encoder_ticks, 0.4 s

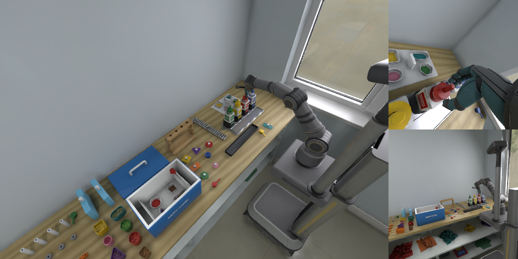R joints -7 38 -22 72 -21 51 65, 605 -148 181, 0 0 -100, 46 -89 0, 36, tips 8 14 104, 22 63 106, 5 63 105. Torso joints 583. Base. Camera 30 867 1059, 52 -44 -74, -70 -71 -6
1963,2481,1793,2868,1812,2628,2789,36,8,14,104,22,63,106,5,63,105,583,0,0,2048

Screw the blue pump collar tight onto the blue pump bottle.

1857,2225,1757,3201,1701,2539,2819,47,12,10,105,21,69,106,5,69,105,583,0,0,2048
